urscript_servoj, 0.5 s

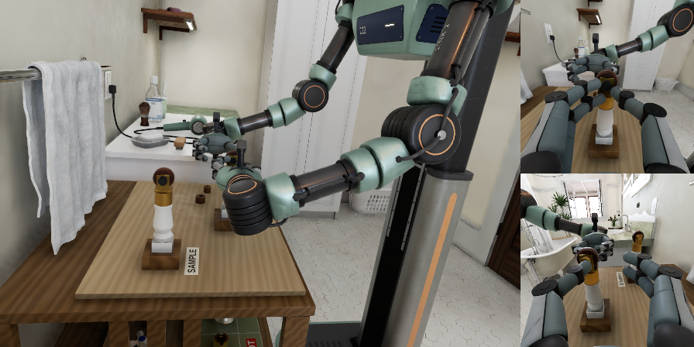R joints 18 -3 52 88 -89 -21, 481 20 183, 0 100 1, 100 0 0, 45, tips 0 -32 145, 12 30 146, -12 30 146. L joints 10 10 61 98 -94 -20, 445 91 178, 1 -100 -1, -100 -1 0, 9, tips 0 13 146, 12 -17 147, -12 -9 145. Torso joints 849. Base. Camera 517 817 395, -17 -94 -30, -98 15 10
servoj([0.3080, -0.0439, 0.9009, 1.5409, -1.5489, -0.3619]) # right
rq_move(165) # right
set_thumb([0.000, -0.032, 0.145]) # right
set_index([0.012, 0.030, 0.146]) # right
set_middle([-0.012, 0.030, 0.146]) # right
servoj([0.1714, 0.1739, 1.0574, 1.7187, -1.6393, -0.3423]) # left
rq_move(237) # left
set_thumb([0.000, 0.013, 0.146]) # left
set_index([0.012, -0.017, 0.147]) # left
set_middle([-0.012, -0.009, 0.145]) # left
set_torso([0.849])
set_base([0.000, 0.000, 0.0000])

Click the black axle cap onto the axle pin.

servoj([0.3092, -0.0440, 0.8983, 1.5413, -1.5481, -0.3631]) # right
rq_move(164) # right
servoj([0.2395, 0.2013, 0.9650, 1.7294, -1.6755, -0.3627]) # left
rq_move(164) # left
set_thumb([0.000, 0.032, 0.146]) # left
set_index([0.012, -0.031, 0.147]) # left
set_middle([-0.012, -0.029, 0.147]) # left
set_base([0.000, 0.000, 0.0002])
